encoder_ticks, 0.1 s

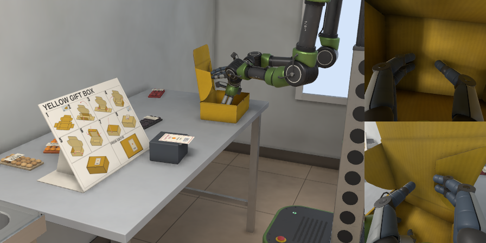R joints -2 -5 93 79 -73 12, 568 -30 177, 80 54 -26, 55 -83 0, 37, tips 0 -29 145, 12 24 146, -12 27 146. L joints -23 -1 91 28 -62 106, 489 25 22, 26 9 -96, 11 -99 -6, 39, tips 0 28 145, 12 -28 146, -12 -28 147. Torso joints 695. Base. Camera -235 1911 632, 43 -85 -31, -89 -45 0
2026,1994,3110,2942,1220,2179,37,0,-29,145,12,24,146,-12,27,146,1785,2037,3078,2368,1347,3258,39,0,28,145,12,-28,146,-12,-28,147,695,0,0,2048

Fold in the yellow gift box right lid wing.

2045,1918,3183,2943,1224,2178,39,0,-29,145,12,27,146,-12,27,146,1779,2043,3056,2357,1356,3260,56,0,45,148,12,-28,146,-12,-28,147,694,0,0,2048
